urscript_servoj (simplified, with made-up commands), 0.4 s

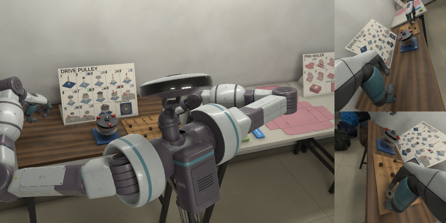R joints 118 92 -112 125 84 -35 -12, 525 -391 31, 1 0 -100, 74 67 0, 25, tips 21 27 153, 22 89 155, 9 54 93. L joints 85 42 -43 87 90 -84 -44, 784 217 152, 0 0 -100, -22 98 0, 17, tips 25 -32 134, 26 -84 135, 9 -55 93. Torso joints 431. Camera -622 759 1326, 58 -57 -59, -62 -77 13
right: servoj([2.0599, 1.6107, -1.9631, 2.1746, 1.4735, -0.6126, -0.2141])
right: rq_move(202)
right: set_thumb([0.021, 0.027, 0.153])
right: set_index([0.022, 0.089, 0.155])
right: set_middle([0.009, 0.054, 0.093])
left: servoj([1.4839, 0.7358, -0.7432, 1.5155, 1.5711, -1.4711, -0.7642])
left: rq_move(219)
left: set_thumb([0.025, -0.032, 0.134])
left: set_index([0.026, -0.084, 0.135])
left: set_middle([0.009, -0.055, 0.093])
set_torso([0.431])

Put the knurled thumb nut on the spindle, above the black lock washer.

right: servoj([2.0509, 1.6068, -1.9624, 2.1702, 1.4712, -0.6045, -0.2152])
right: rq_move(201)
right: set_thumb([0.021, 0.026, 0.153])
left: servoj([1.4849, 0.7341, -0.7441, 1.5129, 1.5705, -1.4716, -0.7646])
left: rq_move(218)
left: set_thumb([0.024, -0.031, 0.133])
left: set_index([0.025, -0.084, 0.135])
